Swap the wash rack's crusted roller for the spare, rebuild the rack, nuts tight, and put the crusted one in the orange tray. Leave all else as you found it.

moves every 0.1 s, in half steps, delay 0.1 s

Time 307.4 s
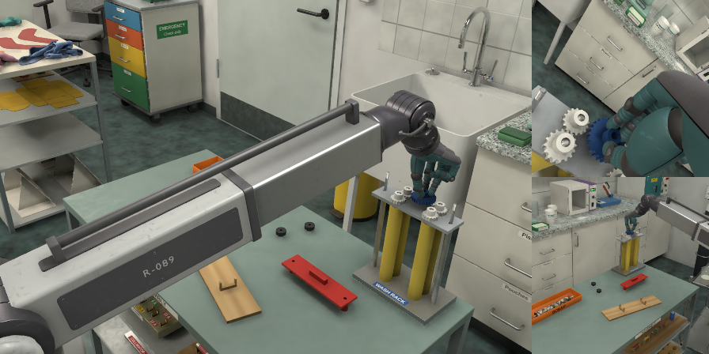C529 R583641484502600496577501563009t516533622i524559622m506556622r492528564l483531556e542594452

R502510498
R500510498
R500510498
hold
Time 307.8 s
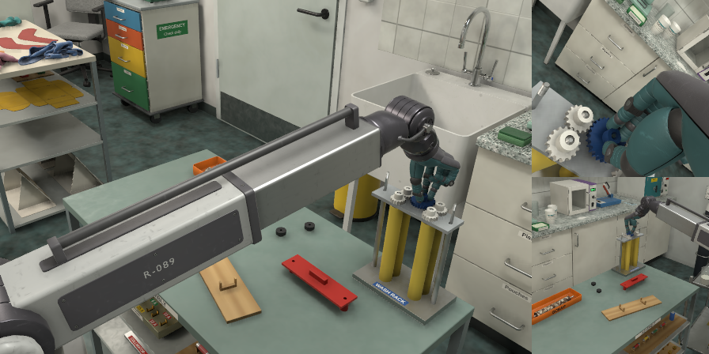C529 R583643484502600496577501563009t516533622i524559622m506556622r492528564l483531556e542596452

R502504498
R502500498t502514495i498494499m499495498
hold
hold
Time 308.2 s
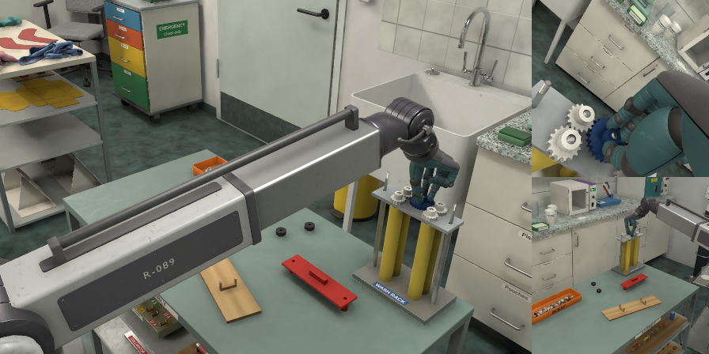C529 R583643484502600496577501563008t516534621i523559622m506556622r492528564l483531556e543596452

Rt502513495
hold
hold
Rt501507498i499497499m500497499
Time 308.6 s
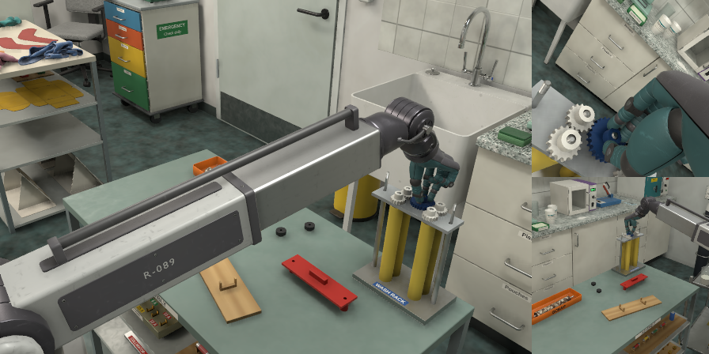C529 R583643484502600496577501563011t516532622i523561623m506557623r492528564l483531557e543596452

Rt500501500i500499500m500499500r500500499
Rt500499500i500501500m500501500r500500499
Rt500499500r499500500
Ri500501500m500501499r499500500
R500498498t500499500i500501500m500501500r500500499
R500492498t500495500i500504500m500505500r501500500
R500482498t500491500i500509500m500513500r500501506l500499505
R491466496502500502500m500513500l500499507
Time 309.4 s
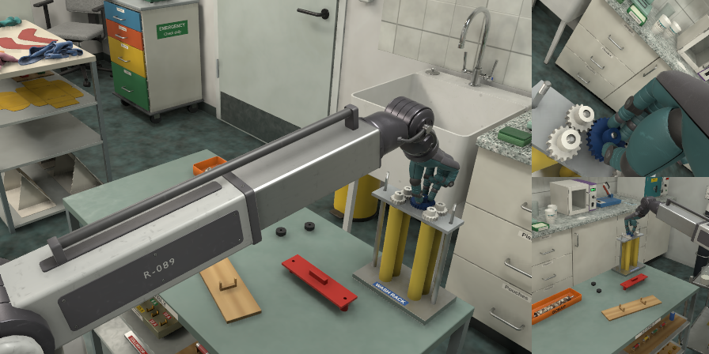C529 R583642484502600496577501563017t516530622i523564623m506560623r493528565l483531557e542594452

R477456493t499497500i500505500m500508500l500500506
R446466486504498501500m501502500r499502505l500501504
R416486481r499502505
R402512480502500502500l500502507
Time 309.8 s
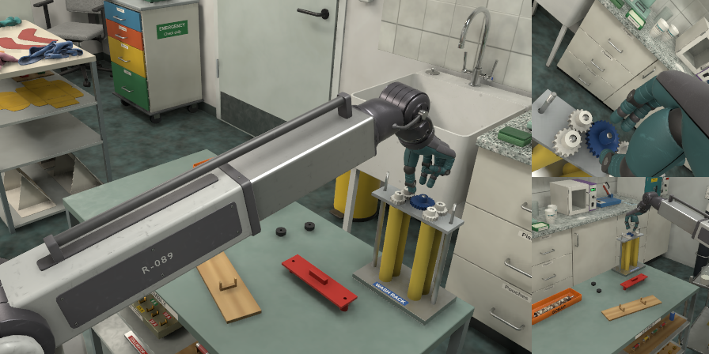C529 R575635482502600498577500564030t515525622i524570623m506570623r492530573l482531564e532589448

R403534484502500502500r500501503
R412554489r500500502l500501502
R420566492r500500501l500501502
R429576496502500502500r500500501l500500502
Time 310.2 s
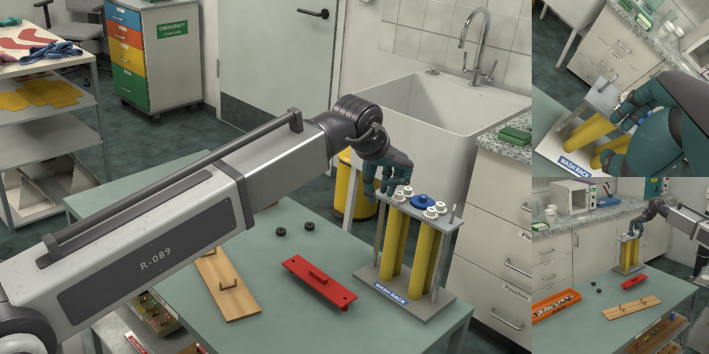C529 R552645480502600499577499564030t515525622i524570623m507570623r491531577l482532568e513599445

R434582500l500500502
R443588499
R449592501l500500501
R454596502
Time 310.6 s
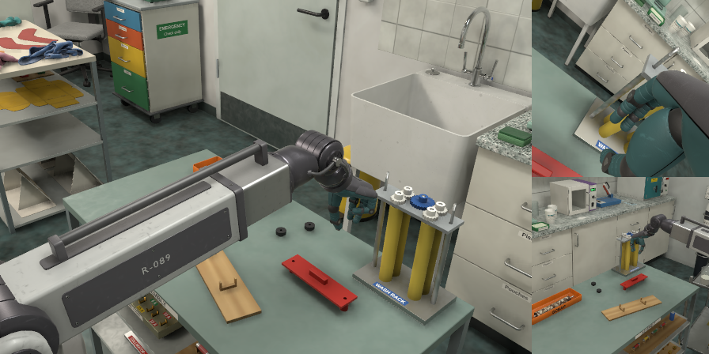C529 R539664480501600500577499564030t515525622i524570623m507570623r491532579l482532570e501614444

R458594505
R468588505502500502500
R479574503
R490550500
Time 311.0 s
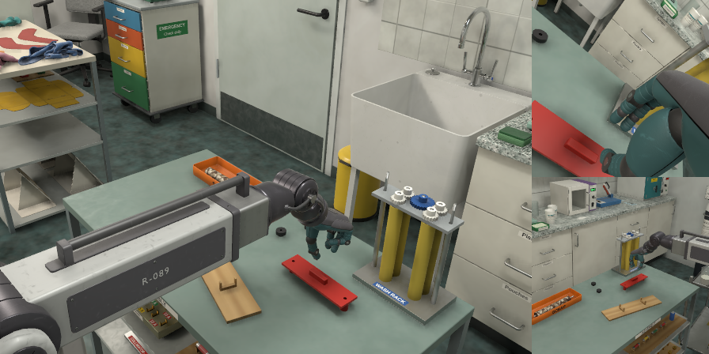C529 R532681482500600500577500564030t515525622i524570623m507570623r491532579l482532570e495630444

R498524500
R502508498
R502502498
hold
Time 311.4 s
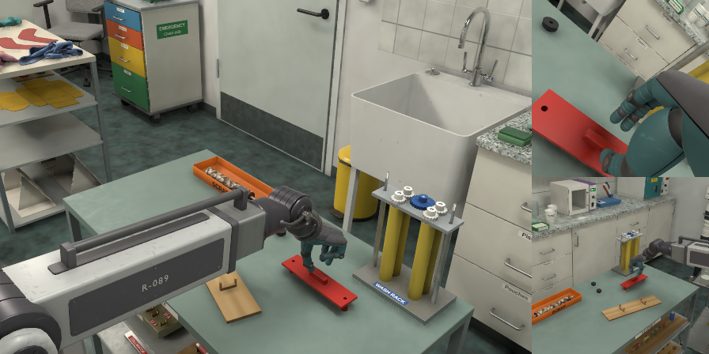C529 R531686482500600500577500564030t515525622i524570623m507570623r491532579l482532570e494632444

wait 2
R502504498
R502512498
R502522498
R504528499
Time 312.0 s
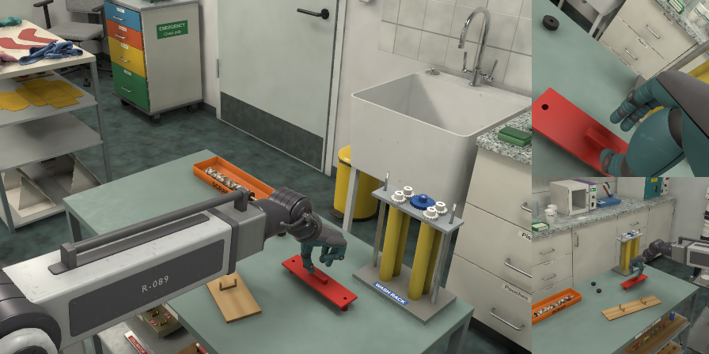C529 R531688482500600500577500564030t515525622i524570623m507570623r491532579l482532570e494635444

R504526501
R502520500
R500514498
R500508498
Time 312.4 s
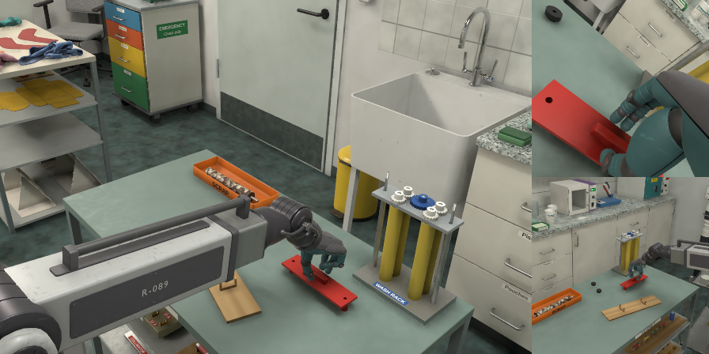C529 R531693482500600500577500564030t515525622i524570623m507570623r491532579l482532570e495638444

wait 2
R502500498
hold
Rt500501500i500499500m500499500
Rt500504500i500496500m500496500
R502500498500502500500m500496500
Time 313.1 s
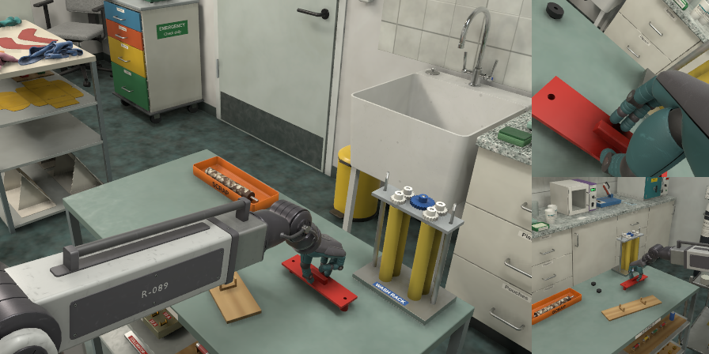C529 R531693482500600500577500564028t515526622i524569623m507569623r491532579l482532570e495639444

Rt500504500i500496500m500496500
Rt500504500i500496500m500496500
Rt500504500i500496500m500496500
Rt500504500i500496499m500496500
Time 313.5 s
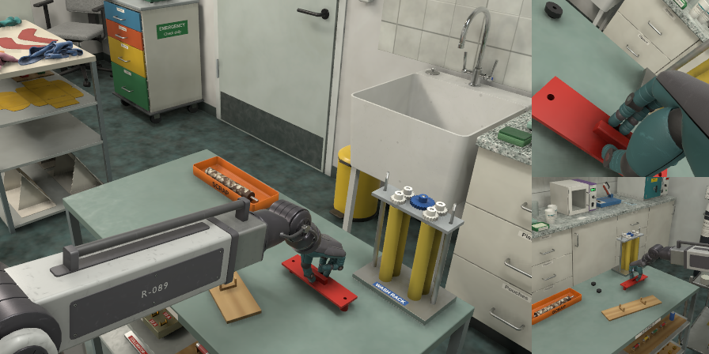C529 R531693482500600500578500563017t515531622i524564623m507564623r491532579l482532570e494639444

Rt500504500i500495499m500496500
Rt500504500m500496500
Ri500499500m500495500
Rt500499500m500498500
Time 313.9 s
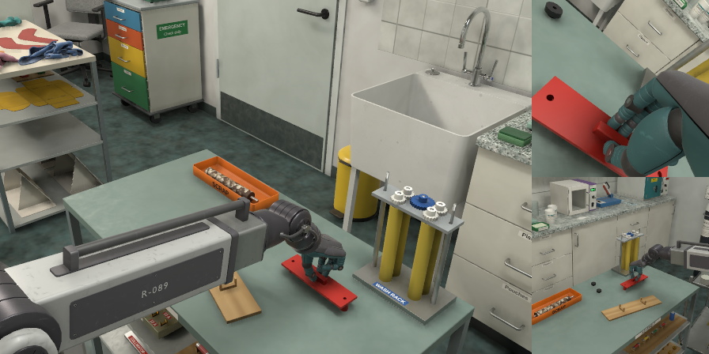C529 R531693482500600500578500563010t515535622i524560622m507559623r491532579l482532570e494639444

Rt500504498i500502500m499498499r500499499
Rt501510496i499499500m499496498r500499496l501500497
Rt502515494i499496499m499493497l502499496
Rt501513495r500499496
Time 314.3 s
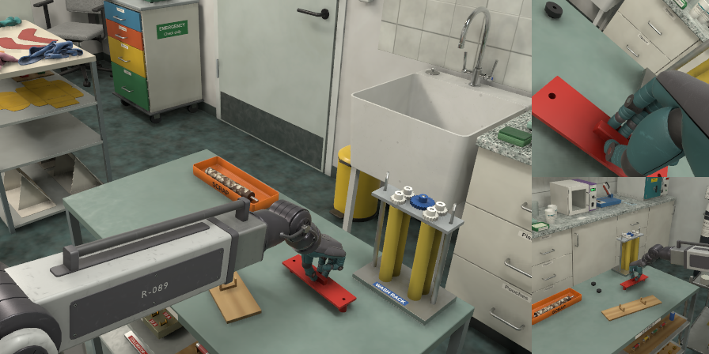C529 R531694482500600500578500563008t516537621i523561622m506559623r491531576l483531567e494639444

Rt501512496i499494499m500492496r500499496l502499496
R502494498r500499496l501499496
R502488498m500492496r500499496l501499496
R502478498r500499496l501499496
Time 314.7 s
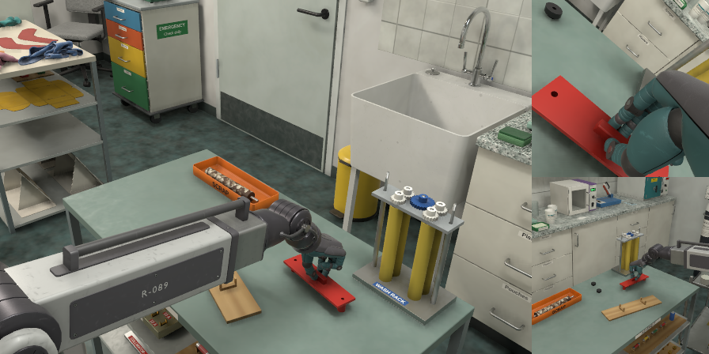C529 R531692482500600500578500563007t516537621i523560622m506559622r492530572l483530562e495638444

R502472498r500499496l501500497
R502476498r500499496
R502484500i500496499m499493497r500499496l500501498
hold
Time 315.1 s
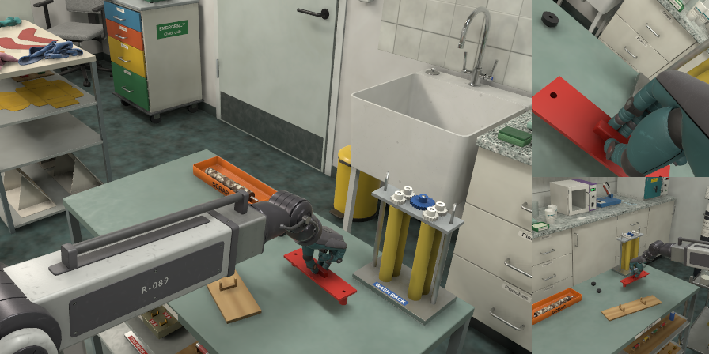C529 R531688482500600500578500563007t516537621i523560622m506559622r492529568l484530559e494634444

R502498498t500512495r500500496l500501498
hold
hold
Rr500500497
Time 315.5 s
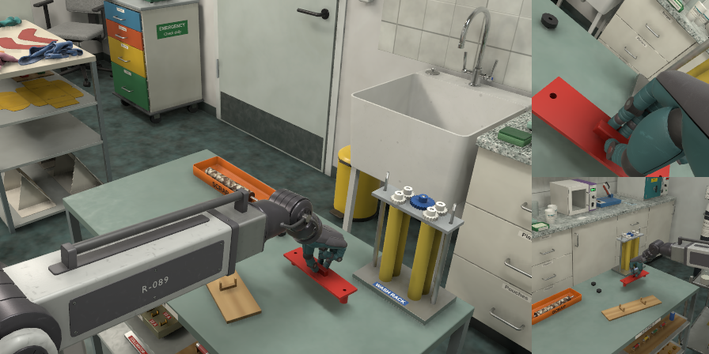C529 R531687482500600500578500563007t515537621i523560622m506559623r492528565l483531556e494634444

hold
R502498498
R502492498502498500500
R506480499
R523450499502496500500
R539424500502494500500
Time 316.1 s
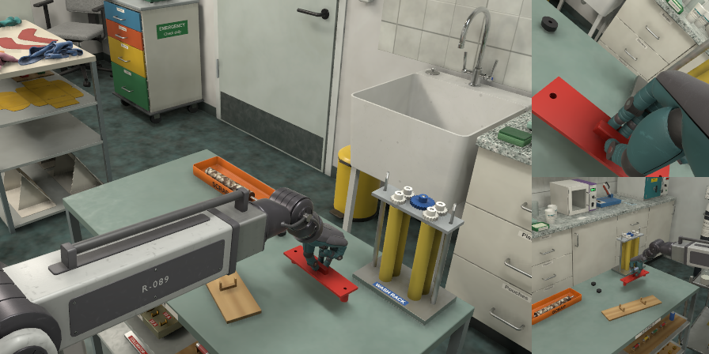C529 R533682482500600501577499564007t515537621i523560622m506559623r492528564l483531556e496630444

R547412500
R551410501502498500500
R553410502502498500500
R555408502502498500500
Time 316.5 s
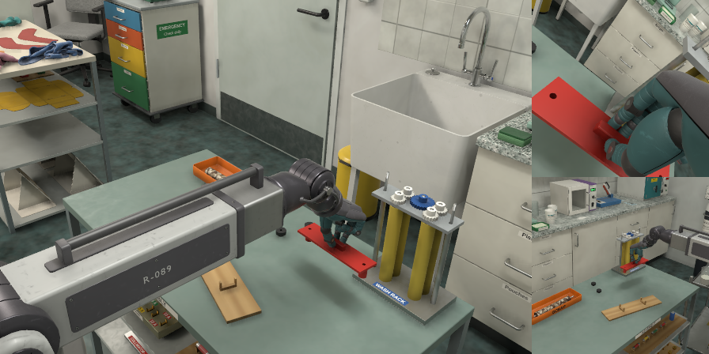C529 R542666482500600503575498566007t515537621i523560622m506559623r492528564l483531556e506614444

R555410502
R555410502502498500500
R557412502
R558414505
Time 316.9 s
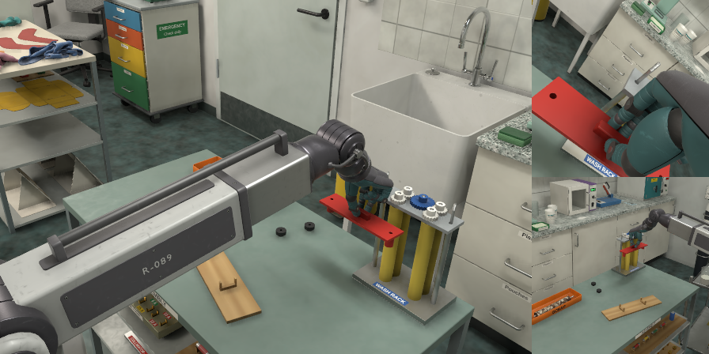C529 R553646483499600504574498567007t515537621i523560622m506559623r492528564l483531556e518598445

R561416503
R565418504500498498500
R569424505
R574434508
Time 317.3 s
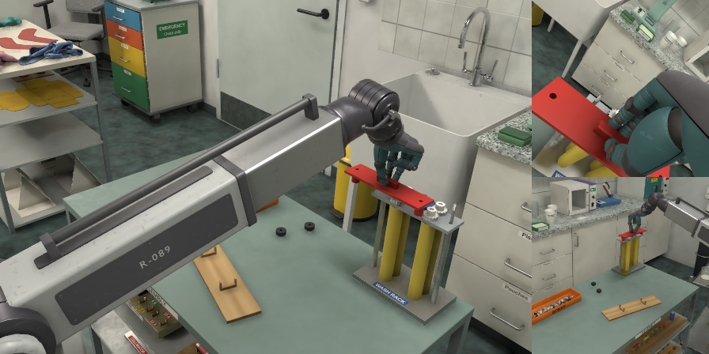C529 R568626484500600503573498568007t515537621i523560622m506559623r492528564l483531556e531583447

R575466511502498500500t500511496i499495499
R573498512
R556510508
R532506505
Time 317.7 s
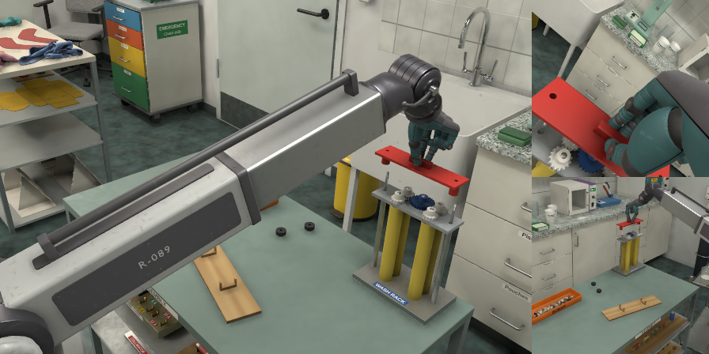C529 R582623486499600504573498569007t515537621i523560622m506559623r492528564l483531556e545579450

R514502501
hold
hold
hold
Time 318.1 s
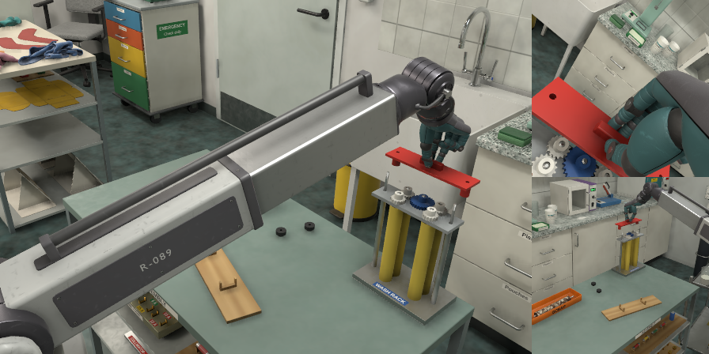C529 R584624486499600504573497569007t515537621i523560622m506559623r492528564l483531556e547580450

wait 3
R495500495
R488502489
R482502482500502500500
R478504479
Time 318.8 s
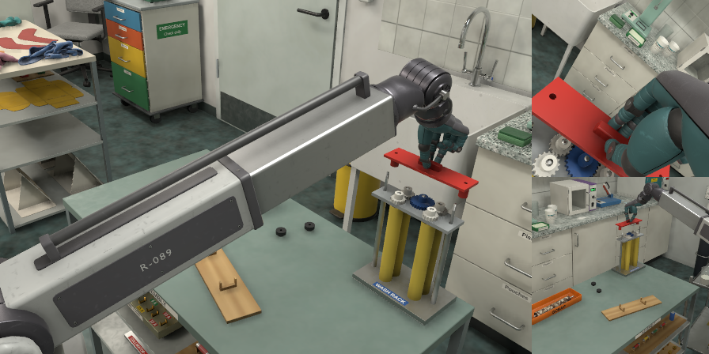C529 R582624485500600504573497568007t515537621i523560622m506559623r492528564l483531556e544580448

R483506484
R494506492500500502500
hold
hold
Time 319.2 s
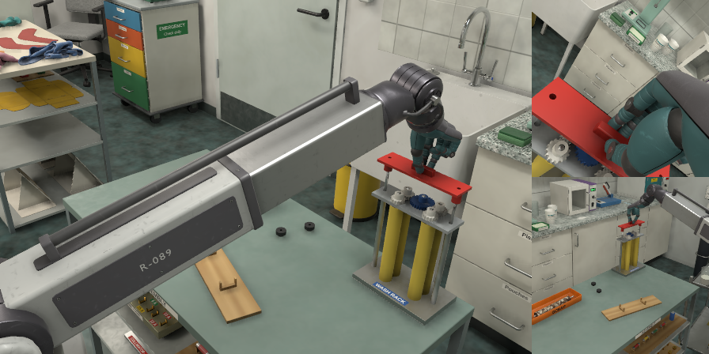C529 R579625483499600504573498568007t515537621i523560622m506559623r492528564l483531556e542581446

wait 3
R500500498
R500502498
R500504498t499511496
R502506498
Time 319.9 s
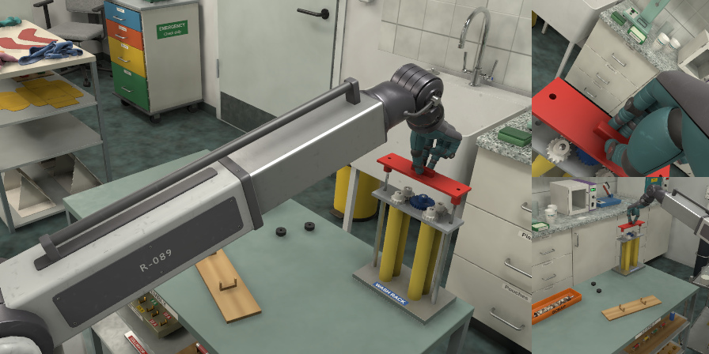C529 R579626483499600504573498568007t515537621i523560622m506559623r492528564l483531556e542582446

R502506498
hold
R500504498
R500506498
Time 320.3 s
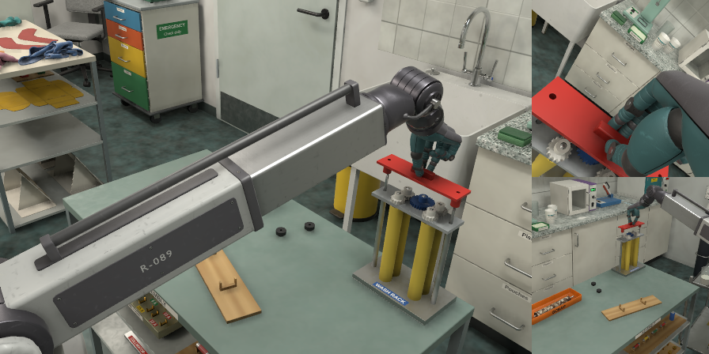C529 R579627483499600504573498568007t514537621i523559622m506559623r492528564l483531556e542583446

hold
R502498500
hold
hold
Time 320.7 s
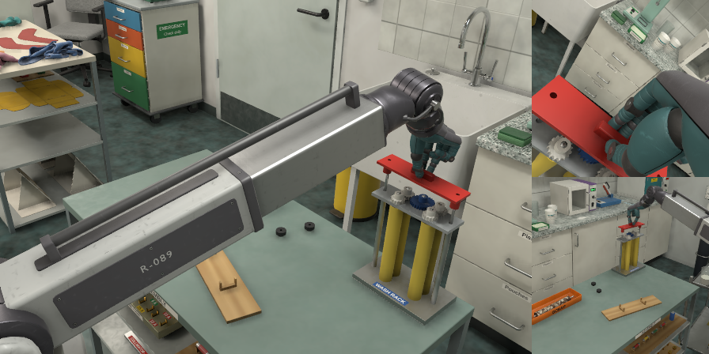C529 R579627483499600504573498568007t514536621i523559622m506559623r492528564l483531556e542583446

hold
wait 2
R500498498
hold
R502496498502502500500
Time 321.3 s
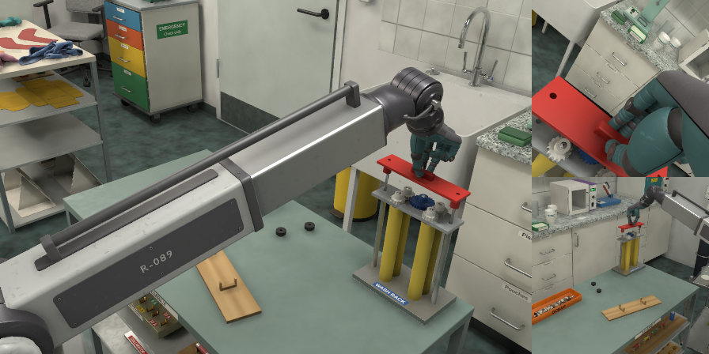C529 R579627483499600504573498568007t514536621i523559622m506559623r492528564l483531556e542583446

R502498498500502500500
R502500498
R502500500498500498500
R500500500
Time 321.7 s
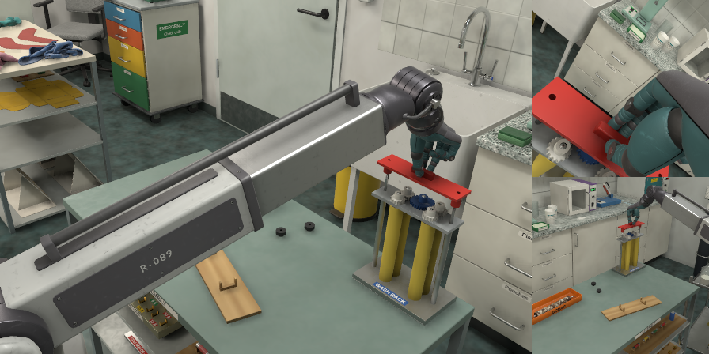C529 R579627483499600504574498567007t514536621i523559622m506559623r492528564l483531556e541583447

R500502500498502500500
R502502500498502500500
R502500500498500498500
R500500500498498498500
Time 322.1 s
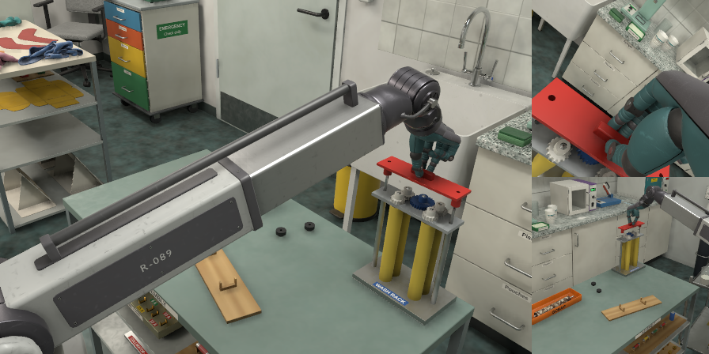C529 R579627483500600503575498566007t514536621i523559622m506559623r492528564l483531556e541583448

hold
R500502500498500500500t501511497m500492497
hold
hold
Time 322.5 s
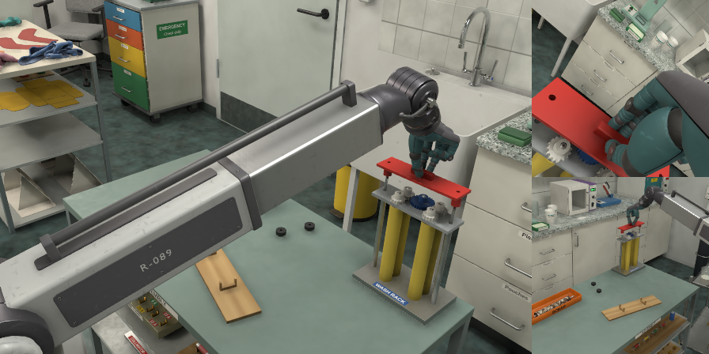C529 R579628483501600501574498567008t514536622i523559622m506558623r492528564l483531556e540583448

hold
hold
R503500497
R503502497502500502500
R505506497503500505500
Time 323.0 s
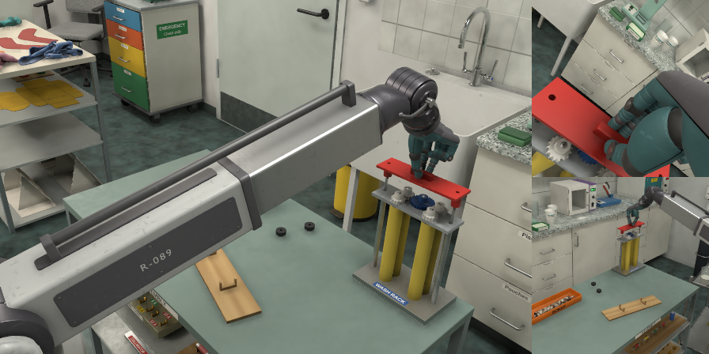C529 R579628483500600502574499567008t515536622i523559622m506558623r492528564l483531556e541583448

R505508497503500505500
R503510497
R502510498
R502510498
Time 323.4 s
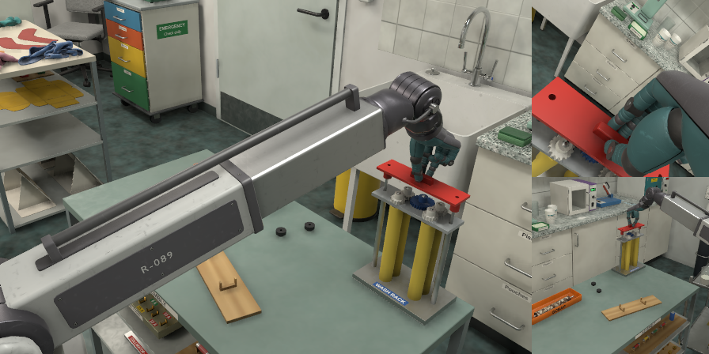C529 R580630483499600503574499567008t515536622i523559622m506558623r492528564l483531556e542585447

R502510498
R500510498
R500510498
R502510498
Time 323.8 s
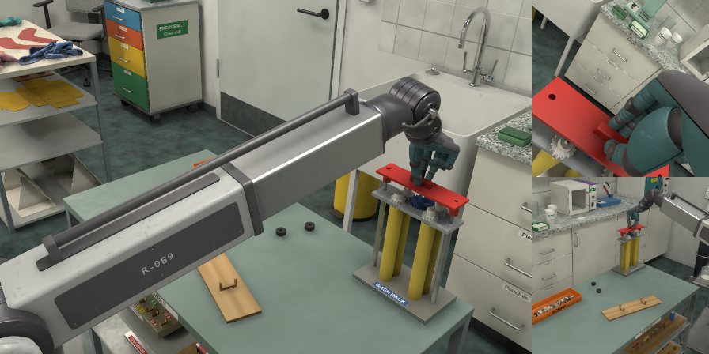C529 R579632483499600503574499567008t515536622i523559622m506558623r492528564l483531556e542587447

R502510498
R502510498
R500510498
R500510498
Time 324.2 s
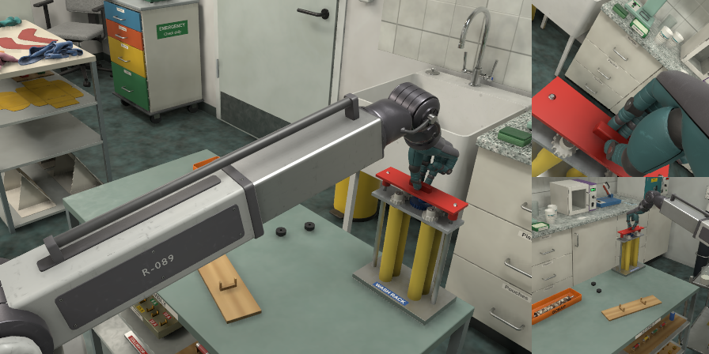C529 R579635483499600503574499567008t515536622i523559622m506558623r492528564l483531556e542589447

R502510498
R502510498
R502510498
R500510498
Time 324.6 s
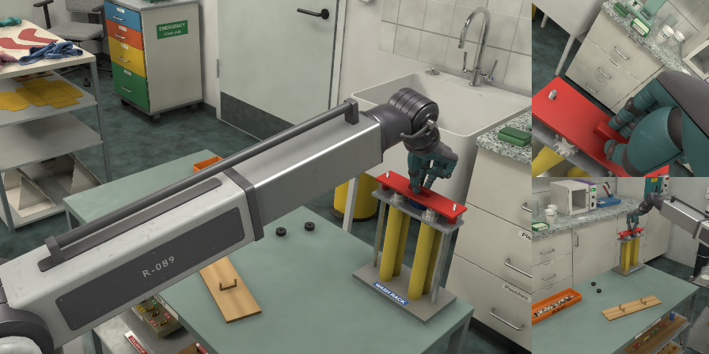C529 R580637483499600503574499567008t515536622i523559622m506558623r492528564l483531556e542591447

R500508498
R500506498
R502500498
hold
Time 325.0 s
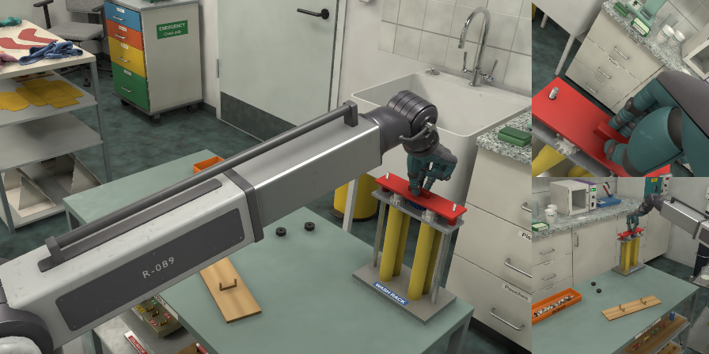C529 R580637483499600503574499567008t515536622i523559622m506558623r492528564l483531556e541592447

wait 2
Rt501512495
hold
Rt501510496m500494497
Rt500504499i500498500m500497499r500500499
R502500498500500502500t500500501i500501500m500501500r500500499
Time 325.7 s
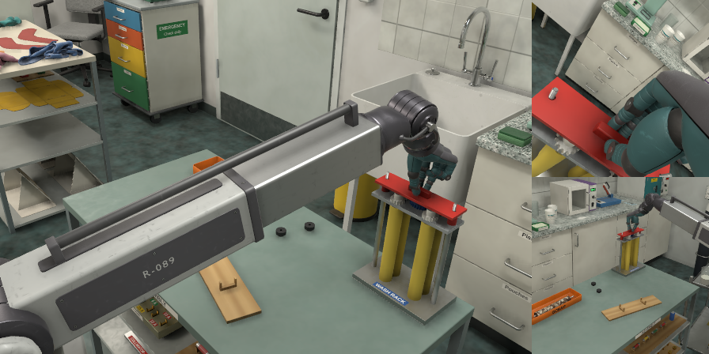C529 R580638483499600503574499567008t515536622i523559622m507558623r492528564l483531556e542592447

Rt500499500r499500500
Ri500501500m500501500r499500500
Rt500499499i500501500m500501499r500500499
R500500498t500498500i500502501m500502500r500500499
R500494498t500494500i500506500m500506500r500500502l500500502
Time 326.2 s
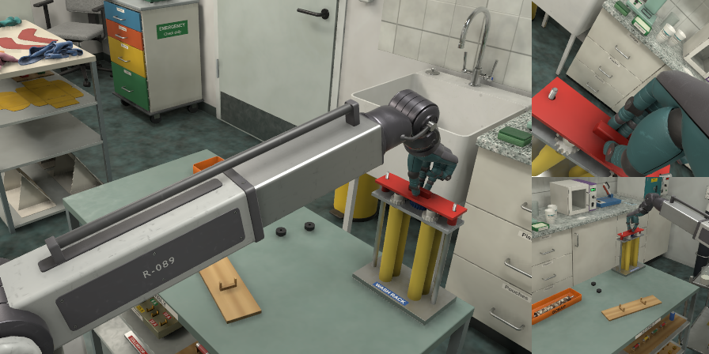C529 R580638483498600503574500567012t515534622i523561623m506560623r492528565l483531556e542592447

R500484500t500491500i500509500m500509500r500501505l499500505
R492468510500494500500t500489500i500511500m500511500r500501505l499500510
R478454526500488500500m500509500r499503506l500500506
R459464548500484498500t500495500m500505500r499502505l500501508
